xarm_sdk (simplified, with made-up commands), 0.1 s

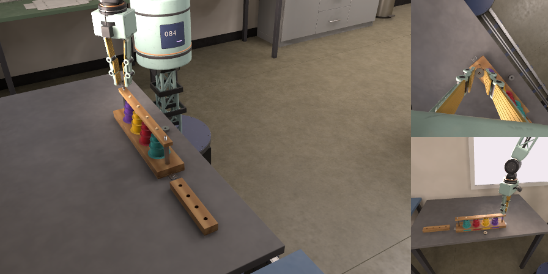R 577 -388 961, 0 0 -100, 74 68 0, 29. Base. Camera 1868 -725 1574, -74 38 -56, 47 89 -1
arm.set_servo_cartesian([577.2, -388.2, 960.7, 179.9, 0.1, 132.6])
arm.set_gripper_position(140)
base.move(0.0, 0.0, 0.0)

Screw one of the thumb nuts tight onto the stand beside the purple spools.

arm.set_servo_cartesian([577.6, -389.6, 952.5, 179.9, 0.3, 132.5])
arm.set_gripper_position(0)
